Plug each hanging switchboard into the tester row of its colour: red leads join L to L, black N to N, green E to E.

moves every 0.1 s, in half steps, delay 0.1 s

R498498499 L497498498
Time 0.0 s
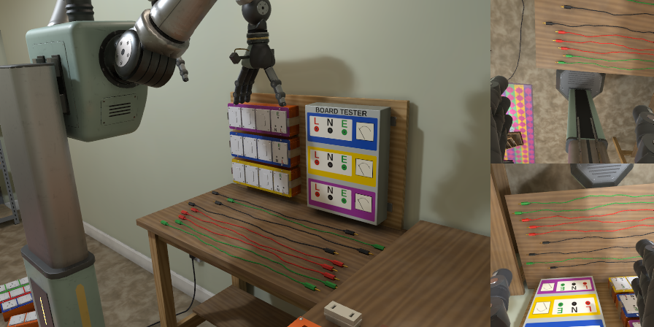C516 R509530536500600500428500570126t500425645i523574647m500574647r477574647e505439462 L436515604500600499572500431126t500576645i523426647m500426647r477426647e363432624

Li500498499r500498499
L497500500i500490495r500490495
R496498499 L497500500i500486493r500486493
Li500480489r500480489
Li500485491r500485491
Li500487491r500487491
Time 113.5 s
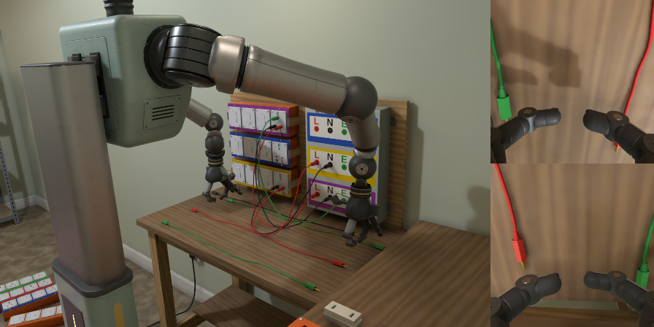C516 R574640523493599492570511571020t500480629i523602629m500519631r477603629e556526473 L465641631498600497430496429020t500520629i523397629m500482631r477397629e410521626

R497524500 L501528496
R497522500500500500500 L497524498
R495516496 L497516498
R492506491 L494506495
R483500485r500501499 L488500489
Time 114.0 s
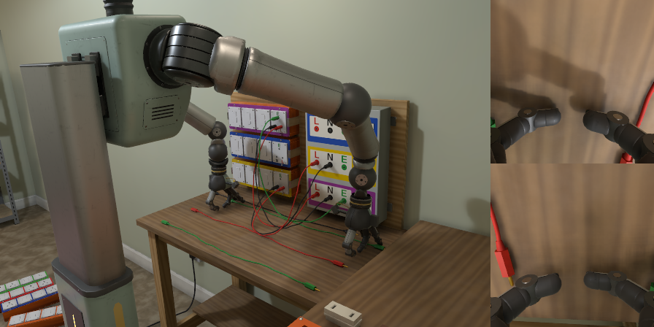C516 R574647523492599492570511571020t500480629i523602629m500519631r477603629e554529476 L467648629497600497430496428020t500520629i523397629m500482631r477397629e413526624

R473498473r500501499 L483498483
R469498467i500499501 L480498480r500499499
R471498471i500500501r500501499 L481498481
R480494480r500499501 L487494488r500501500
R492486491 L495482496
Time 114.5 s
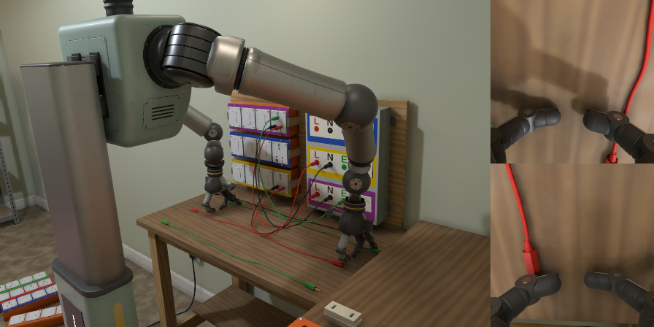C516 R568647517493599493570510571021t500480629i523603629m500519631r477604628e555528467 L463648626498600498430497428020t500520629i523397629m500482631r477397629e409526625

R506476505501500498500 L505470514501500498500r500499499
R522466514505500494500i500502498 L513460532506500495500r500496496
R535464521510500490500i500502498 L522460548509500492500r500496496e501472508
R544472525513500490500 L527470557509500492500
R548486526510500490500 L526486556508500493500r500498498
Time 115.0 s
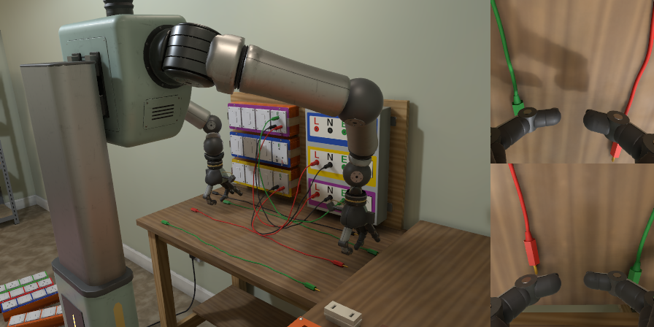C516 R572641519497600497570505571021t500480629i523601631m500519631r477603629e557525464 L465640632501600501430502428021t500520629i523397629m500482631r477400631e407521627

R553496529509500492500i500503497 L522496548506500495500
R547500527508500493500i500503497 L515502531
R537502520508500493500e501498523 L505502514
R523502512e499500519
R509500504502500497500 L497496498
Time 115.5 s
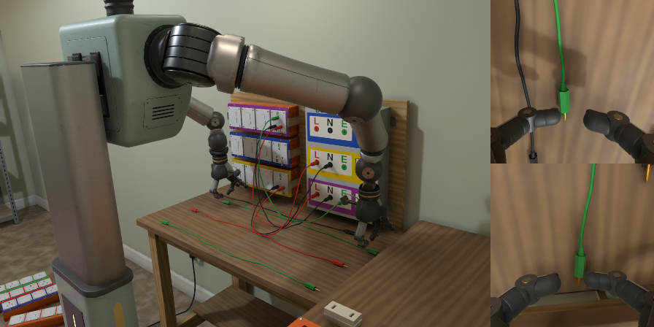C516 R585640526504600504570494571021t500480629i523601631m500519631r477603629e557524467 L471639642505600505430507429021t500520629i523397629m500482631r477401632e410521627

R498500499
hold
hold
R499504502500504500500 L503506502500498500500
R498510503500508500500 L506514505501494498500
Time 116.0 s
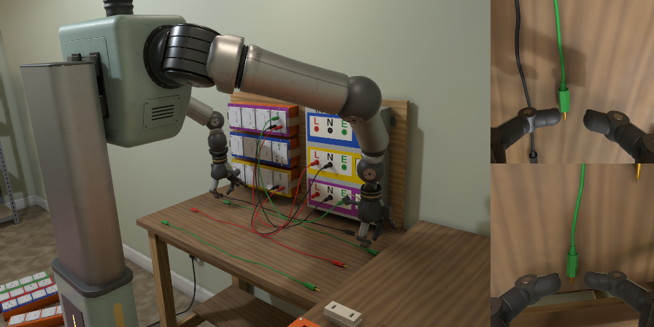C516 R586640527505600505570492571021t500480629i523601631m500519631r477603629e557525468 L471639642505600506430507429021t500520629i523397629m500482631r477401632e410521627

R496514505500510500500 L509518504501490498500
R496516505501512498500 L509518504500490500500
R496518505501512498500 L508518503500490500500
R496520502500510500500 L506520502500490500500
R497516500500506500500 L503518502
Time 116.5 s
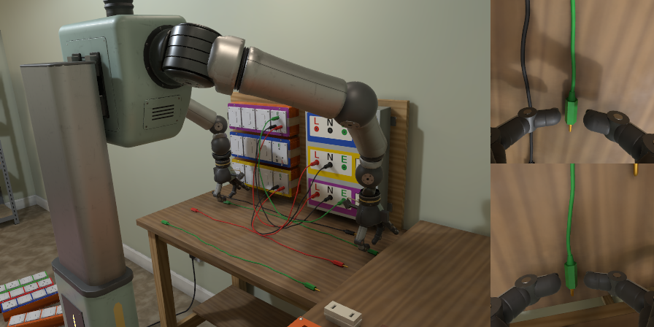C516 R586644528506600505576492564021t500480629i523601631m500519631r477603629e555528470 L473643644505600506436508424021t500520629i523397629m500482631r477401632e414525624

R497514500 L502514501
R498510499 L498510499
R497506500 L498506499
R498502499 L498502499
hold
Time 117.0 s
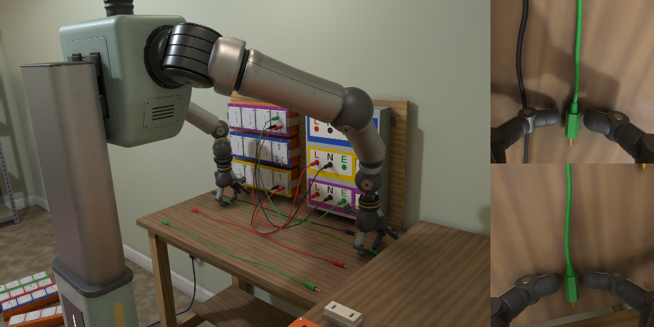C516 R586649528506600505578492561021t500480629i523601631m500519631r477603629e554531472 L474648644504600506438508422021t500520629i523397629m500482631r477401632e416528622

hold
Rt500502500i500502498m500498500 Lt500498500m500502500
Rt500505500m500495500 Lt500495500m500505500
hold
Rt500504500m500495500 Lt500496500m500505500
Rt500503500m500495500 Lt500497500m500505500
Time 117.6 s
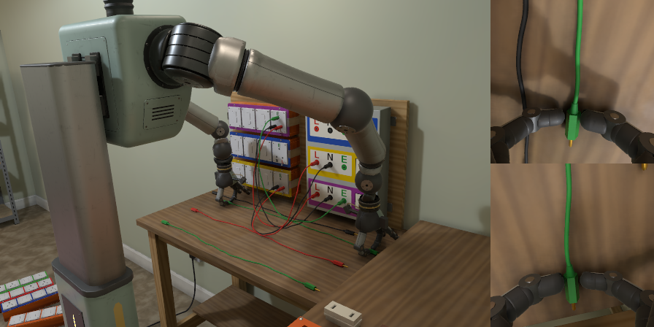C516 R586649528506600505578492562013t500484629i523600632m500515631r477603629e554531472 L474648644505600506438508422013t500516629i523397629m500486631r477401632e416528622

Rt500503500m500495500 Lt500497500m500505500
Rt500503500m500495500 Lt500499500m500502500
Rt500502498i500502498m500495497 Lt500498498i500501501m500505497r500498498
Ri500501499r500498502 Lt500497498i500502502m500506497r500499499
Rt500503498m500493496 L498500499m500506497
Ri500501499m500494497r500497502 Li500502502r500499499
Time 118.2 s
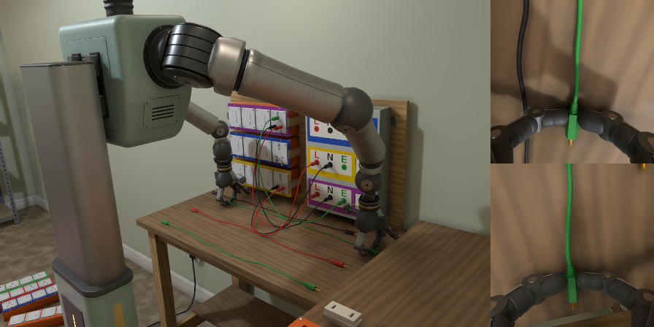C516 R586649528506600505578492562007t500486629i523599632m500511630r477603629e554531472 L474648644505600506438508422007t500514629i523398630m500489630r477401633e416528622

Ri500501499m500495498
hold
Rr500498502
hold
hold
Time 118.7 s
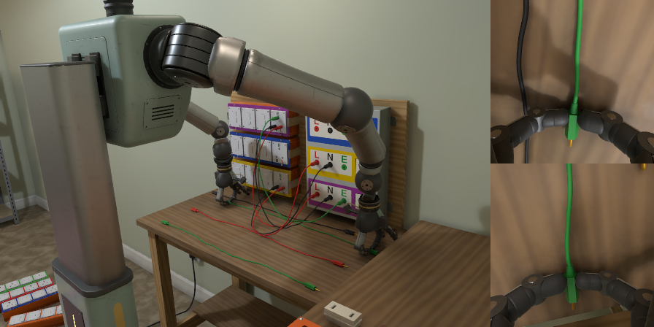C516 R586649528506600505578492562007t500486629i523597634m500510630r477599632e554531472 L474648644505600506438508422007t500514629i523400631m500489630r477403634e416528622

R497494500 L497496498
R496488499i500502498r500500499 L497490498
R498480499 L498480499e502484504
R498470499t500504498i500502498m500494497r500499500 L502470497t500496498i500501501m500506497
R496462499500496500500 L509464484501504498500
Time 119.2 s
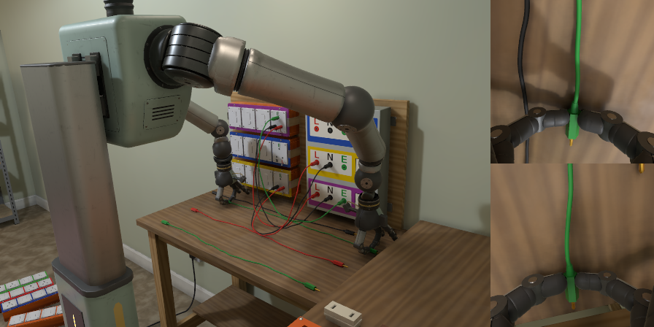C516 R586647528506600505578492562006t500486629i523596634m500510631r477597634e554530471 L474647644504600506438508422006t500514629i523400632m500490630r477403634e415526623

R491458498500490500500t500505497i500503498m500492496r500499502 L514462471501510498500t500495498m500507496r500498499
R488452496501480498500 L513460465501520496500i500501501m500508495
R486444495502468497500t500506497m500490495r500497502e515460479 L512458467502530494500t500494497m500509495r500499499
R486442495502464497500t500507497i500501499m500489494r500499500e512462477 L504458471502534494500i500501501m500510495
R487440498501464498500e508468476 L497462478502536494500t500493496m500511494r500502502
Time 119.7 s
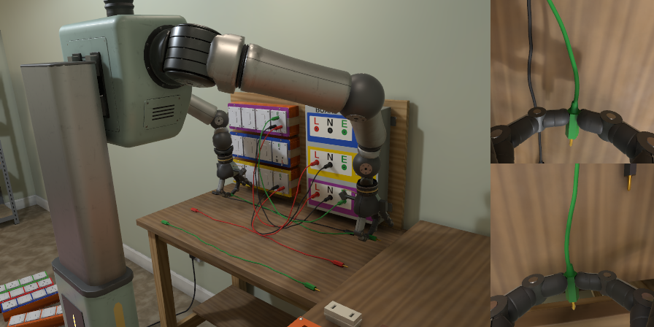C516 R584635528507600507568490573006t500486629i523598634m500510631r477596635e558521465 L478636637509599507428511432006t500514629i523401633m500490630r477402633e412520626

R486440499501462498500t500508496i500499501m500488493r500504497e507468480 L492464484502538494500
R483440503503462500500i500498502m500486492e507466483 L490466490502536494500t500492496i500502501m500513493
R482442504503464500500t500509495m500486491r500504497e507466488 L488470493502536494500m500514492r500501500
R481444506501464498500i500499501m500485491 L485474497502536494500t500491495i500501501m500515491
R482446511502464497500t500510494m500484490 L486476502502536494500i500504503m500515490
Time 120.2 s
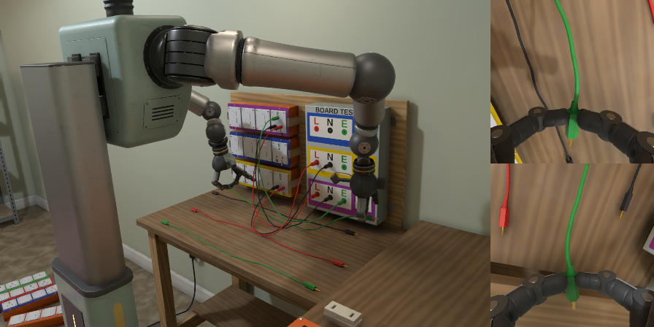C516 R580619529505599511538488592006t500487629i523596635m500510631r477596635e560512457 L476627633516599505409517461006t500514629i523404634m500490631r477404635e404512630

R482450514502464497500 L484480505502536494500t500490494m500516490r500504503e481478506
R481454519501464498500t500511494m500483489r500499500 L490482507502534494500i500502502m500517489
R482456524501462498500t500511493i500499501m500482488 L491484508502536494500t500489493i500502501m500517488r500505503
R481460529501462498500 L496488509502536494500
R479464532502464497500t500512493m500481487r500495503 L500492510502536494500t500488493m500518487r500502501
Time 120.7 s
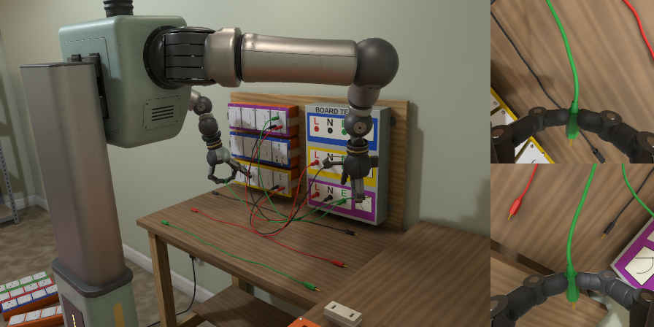C516 R576606534503599515503485599005t500487629i523596635m500510631r477595636e561505456 L474621635523597500403523494005t500513629i523406637m500490631r477409638e397507631

R481470536502464497500t500512492m500480486 L508494509502536494500i500503502m500519486r500501501
R482472539503464500500 L516494505502536494500
R484478543503464500500t500513492i500499501m500479485r500496503 L527496500502536494500t500487491i500503502m500521485r500502501
R486484547502464497500t500513491m500478484 L535500496502534494500
R486488549502464497500e497488555 L546502489503534492500t500486491i500502501m500522484r500502501e551500495
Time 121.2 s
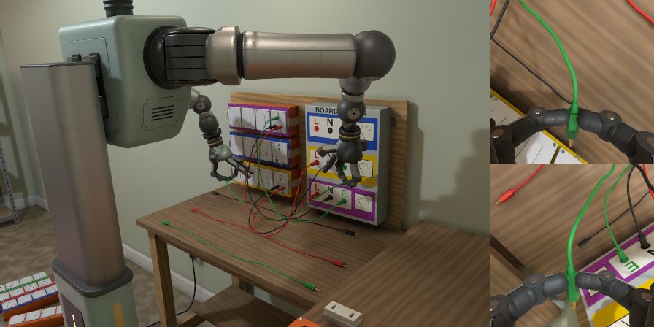C516 R571598544499599517469483594005t500487629i523595636m500510631r477590638e561502463 L478620637528596493408529528005t500513629i523410639m500490631r477411639e398505631

R486492552501464498500t500514490i500499501m500477483r500498501 L556502482503536492500
R490496554502464497500 L569500474503536492500t500485490i500502501m500523483r500501501
R490500554504464498500t500515489i500499501m500476481r500498501 L582502463502536494500
R495504551504466498500 L589500457502534494500t500485489i500502501m500524481r500502501
R498506543502470497500t500516489i500499501m500474480r500498501 L587500453504528495500
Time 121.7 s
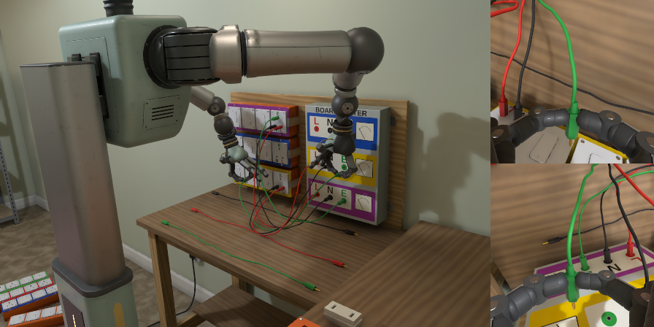C516 R568597560495598518438483577005t500487629i523594637m500510631r477587641e560500477 L495621631530594485425533558005t500513629i523413640m500490631r477413640e414507628

R498506533501482498500 L574498453502516497500t500484489i500502501m500525480r500502501
R498504526500492500500t500517488m500473479r500498501 L561498458501508498500e563510469
R498502516 L541498471t500483488i500502501m500527479r500501501e546506474
R497500510501500498500t500518487i500499500m500472477r500498501 L527498480e531506481
R498500503 L513498490t500482487i500502501m500528477r500502501
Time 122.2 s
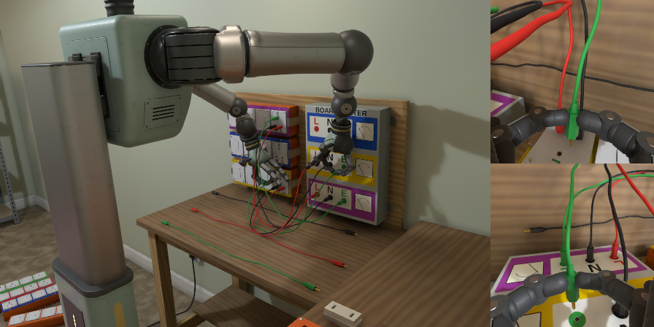C516 R568598569493598518427483566005t500487629i523592638m500510631r477585642e557501488 L515621620530594482436534569005t500513629i523415641m500490631r477415641e431509621

Rm500471476r500498501
Rt500519486i500502499m500471475 L497498500t500481486i500502501m500529475r500502501
hold
Rt500520485i500503498m500470473r500498501
Lt500480485i500502501m500530473r500502501
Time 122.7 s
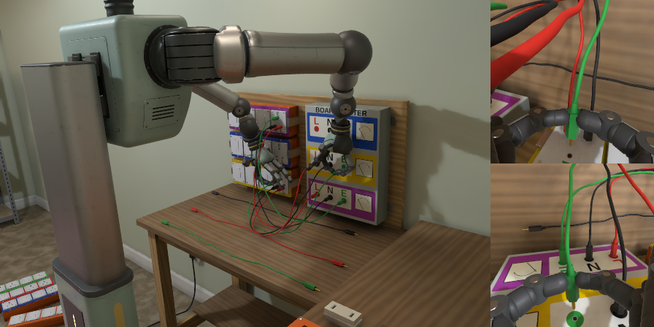C516 R568599570494598518427483566005t500487629i523588640m500510631r477583643e557501488 L517621619530594482436534569005t500513629i523417642m500490631r477417643e433509620

Rt500520484m500469472r500498501
L496498499t500480484i500502501m500531472r500502501
Rt500521484i500501499m500468471r500498501
Lt500479483i500502501m500532470r500502501
Rt500522483i500501499m500467469r500498501
hold
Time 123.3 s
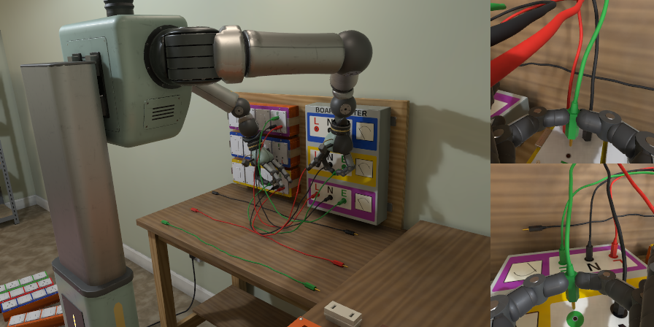C516 R568599570494598518427483566005t500487629i523587641m500510631r477580644e557501488 L516621619530594482436534569005t500513629i523419644m500490631r477419644e433509620

Li500502501r500502501
R497498500 L498498499
R500496503 L502496501
R502496504 L503496502
R502496504 L505496504497500500500
R502498504499500502500r500498501 L505498504
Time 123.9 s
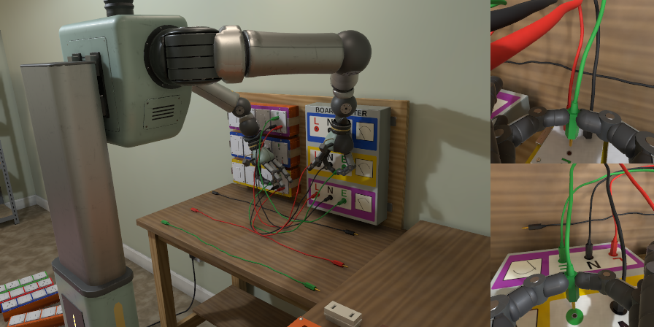C516 R569598570494598518427483566005t500487629i523585643m500510631r477579644e557501489 L517621620530594482436534568005t500513629i523422645m500490631r477422645e433509620

R502498504 L503498502
R502498504 L503496502
R502498504 L504496505
R504498505 L505498506
R504498505 L504498505
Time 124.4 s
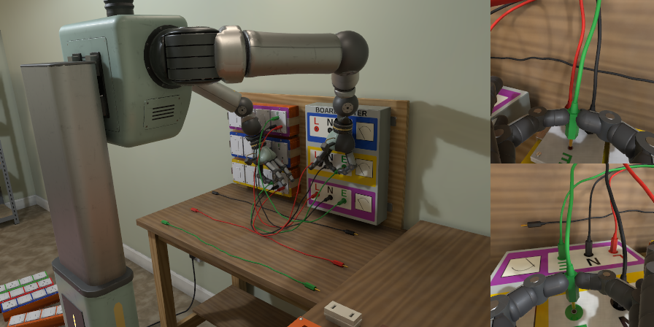C516 R570599572493598518427483566005t500487629i523585643m500510631r477578645e556501491 L519621621530593481435535568005t500513629i523422645m500490631r477422645e435510619

R505498506 L505498506
R505498506 L505498506
R505498506 L505498506
R507498508 L507498508
R507498508 L507498508
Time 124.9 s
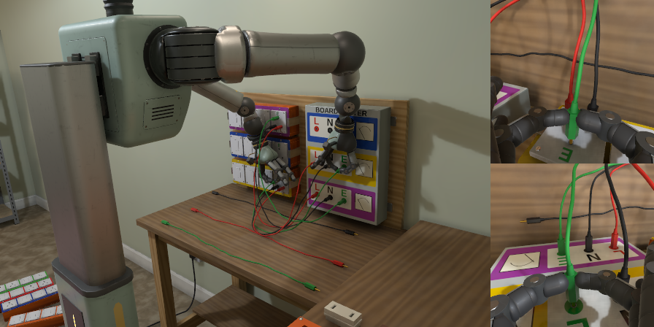C516 R572598574493598518427482566005t500487629i523585643m500510631r477578645e555502494 L521621623530594481436535568005t500513629i523422645m500490631r477422645e437511617

hold
L502498504
hold
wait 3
Rt500513491i500502499m500478485 L500498500t500487491m500521485
R498500499501500498500t500501499i500501500m500497499 L497500498t500499499m500503499
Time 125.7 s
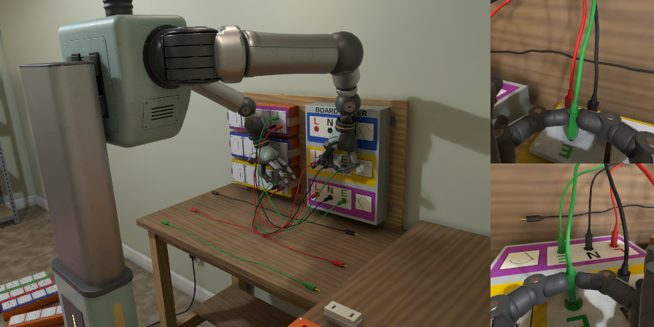C516 R572598574493598518427483566005t500487629i523585643m500510631r477578645e554502495 L522621624530594481436535568005t500513629i523422645m500490631r477422645e438512616

R495500494506502495500t500499500m500500501 L492500494506498495500t500501500m500500501
R490500490512504491500m500501500 L488500489511496488500m500499500
R487504488514502488500t500499500i500499500m500501500 L487502488512494487500t500501500
R487506488511502488500t500499500i500499501m500501500 L488502489511494488500t500502500m500499499
R490504490510502490500t500495500i500502499m500505500r500503499 L492502491510494490500t500505500m500496499
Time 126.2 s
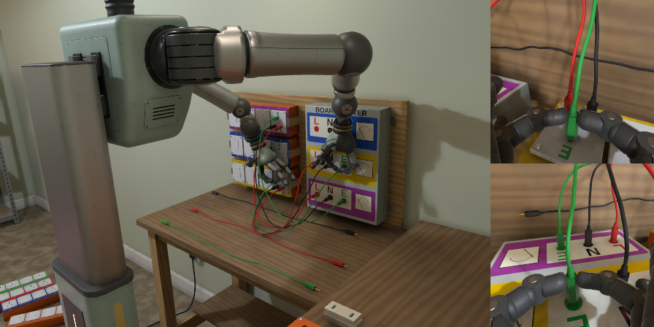C516 R572598574499597525427482566008t500486629i523585643m500511632r477578645e558502487 L521621623537592488436534569008t500514629i523422645m500488632r477422645e432511620

R492504494510502493500t500495500i500510494m500505499r500513493 L496500495507496490500i500488494m500495499r500488494
Rt500496500i500513491m500504499r500514492 L498500496505498494500t500502500i500483491m500496500r500486492
Rt500499500i500509493r500517489 Li500484490r500486492
Rt500501500i500505496m500500499r500513491 Li500489492r500488492
Rt500504500i500509493m500498500r500512491 L496498499t500497500i500491492m500502500r500488491
